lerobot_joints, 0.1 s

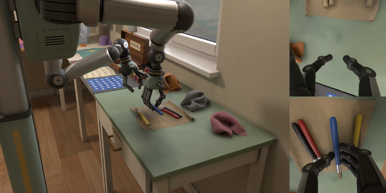R joints 83 8 -111 89 -68 -3 -9, 456 1 814, -6 1 -100, -100 1 6, 11, tips 0 -16 144, 23 12 147, 0 13 147, -23 14 146. L joints -6 -5 0 120 31 -100 -30, 458 220 823, 25 -17 -95, -97 -4 -25, 25, tips 0 22 145, 23 -103 129, 0 -21 147, -23 -103 129. Torso joints 772. Base. Camera -33 -996 1327, 38 84 -39, 91 -41 -1
{"right_j1.pos": 83.0, "right_j2.pos": 8.0, "right_j3.pos": -110.9, "right_j4.pos": 88.6, "right_j5.pos": -68.2, "right_j6.pos": -3.2, "right_j7.pos": -8.8, "right_grip.pos": 9, "right_thumb_x.pos": 0.0, "right_thumb_y.pos": -16.1, "right_thumb_z.pos": 144.3, "right_index_x.pos": 23.0, "right_index_y.pos": 12.5, "right_index_z.pos": 146.8, "right_middle_x.pos": 0.0, "right_middle_y.pos": 12.9, "right_middle_z.pos": 146.5, "right_ring_x.pos": -23.0, "right_ring_y.pos": 13.6, "right_ring_z.pos": 146.2, "left_j1.pos": -6.1, "left_j2.pos": -4.8, "left_j3.pos": 0.0, "left_j4.pos": 119.7, "left_j5.pos": 30.7, "left_j6.pos": -100.1, "left_j7.pos": -29.7, "left_grip.pos": 20, "left_thumb_x.pos": 0.0, "left_thumb_y.pos": 22.4, "left_thumb_z.pos": 145.0, "left_index_x.pos": 23.0, "left_index_y.pos": -103.0, "left_index_z.pos": 128.8, "left_middle_x.pos": 0.0, "left_middle_y.pos": -20.7, "left_middle_z.pos": 146.6, "left_ring_x.pos": -23.0, "left_ring_y.pos": -102.9, "left_ring_z.pos": 128.7, "t1.pos": 771.7, "forward.pos": 0.0, "left.pos": 0.0, "turn_left.pos": 0.0}

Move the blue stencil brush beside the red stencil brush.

{"right_j1.pos": 82.5, "right_j2.pos": 7.3, "right_j3.pos": -111.5, "right_j4.pos": 83.8, "right_j5.pos": -66.9, "right_j6.pos": -2.1, "right_j7.pos": -12.8, "right_grip.pos": 0, "right_thumb_x.pos": 0.0, "right_thumb_y.pos": -8.3, "right_thumb_z.pos": 141.5, "right_index_x.pos": 23.0, "right_index_y.pos": 7.9, "right_index_z.pos": 145.1, "right_middle_x.pos": 0.0, "right_middle_y.pos": 8.0, "right_middle_z.pos": 144.8, "right_ring_x.pos": -23.0, "right_ring_y.pos": 10.9, "right_ring_z.pos": 145.3, "left_j1.pos": -6.1, "left_j2.pos": -4.8, "left_j3.pos": 0.0, "left_j4.pos": 119.7, "left_j5.pos": 30.7, "left_j6.pos": -100.1, "left_j7.pos": -29.7, "left_grip.pos": 20, "left_thumb_x.pos": 0.0, "left_thumb_y.pos": 22.5, "left_thumb_z.pos": 144.9, "left_index_x.pos": 23.0, "left_index_y.pos": -102.1, "left_index_z.pos": 129.2, "left_middle_x.pos": 0.0, "left_middle_y.pos": -20.9, "left_middle_z.pos": 146.6, "left_ring_x.pos": -23.0, "left_ring_y.pos": -103.2, "left_ring_z.pos": 128.4, "t1.pos": 771.7, "forward.pos": 0.0, "left.pos": 0.0, "turn_left.pos": 0.0}
